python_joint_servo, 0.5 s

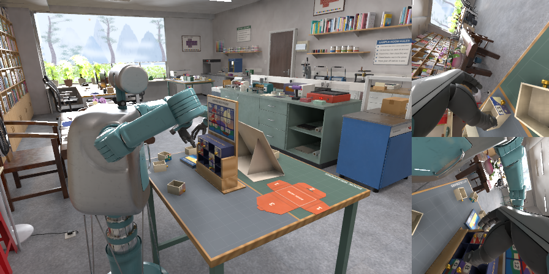R joints 129 23 -105 124 95 -32 -13, 359 59 229, 40 15 -91, -35 94 0, 68, tips 15 5 125, 21 88 125, 4 88 126. L joints 102 52 -113 59 82 -112 113, 443 524 89, -37 -19 -91, 46 -89 0, 72, tips 15 -3 124, 21 -90 125, 4 -90 125. Torso joints 283. Base. Camera 278 -1113 628, 13 94 -30, 99 -14 -3
right.servo_j([2.245, 0.405, -1.830, 2.171, 1.658, -0.554, -0.228])
right.gripper.move(0.068)
right.move_thumb(0.015, 0.005, 0.125)
right.move_index(0.021, 0.088, 0.125)
right.move_middle(0.004, 0.088, 0.126)
left.servo_j([1.779, 0.901, -1.974, 1.034, 1.435, -1.961, 1.980])
left.gripper.move(0.072)
left.move_thumb(0.015, -0.003, 0.124)
left.move_index(0.021, -0.090, 0.125)
left.move_middle(0.004, -0.090, 0.125)
torso.move(0.283)
base.move(0.000, 0.000, 0.000)

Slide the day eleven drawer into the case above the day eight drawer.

right.move_thumb(0.015, 0.004, 0.125)
left.servo_j([1.666, 0.950, -1.957, 1.157, 1.438, -1.875, 2.103])
left.gripper.move(0.053)
left.move_thumb(0.015, -0.013, 0.124)
left.move_index(0.021, -0.083, 0.125)
left.move_middle(0.004, -0.085, 0.125)
